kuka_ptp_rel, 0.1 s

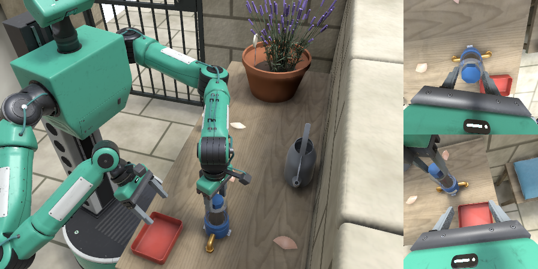R joints 43 45 -35 132 -134 99 44, 544 -218 187, 57 12 -81, 21 -98 0, 85. L joints 85 -1 -81 61 81 -96 -125, 667 -91 159, 0 1 -100, -10 -99 -1, 57. Torso joints 548. Camera 1003 -616 974, -43 61 -66, 84 54 -5

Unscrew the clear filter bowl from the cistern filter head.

L: PTP_REL {A1 0.27, A2 -0.23, A3 -0.45, A4 -0.39, A5 0.44, A6 0.09, A7 -11.71}
